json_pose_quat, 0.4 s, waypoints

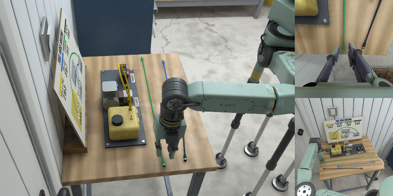R 758 140 58, 1 -1 -100, -95 30 -1, 26. Base. Camera 1091 602 845, -34 -62 -70, -90 44 5
{"arm": {"position": [0.758, 0.140, 0.058], "rotation": [0.001, 0.592, -0.806, 0.006], "gripper": 0.026}, "base": [0.000, 0.000, 0.000]}

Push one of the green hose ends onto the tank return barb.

{"arm": {"position": [0.758, 0.140, 0.053], "rotation": [0.001, 0.592, -0.806, -0.003]}}
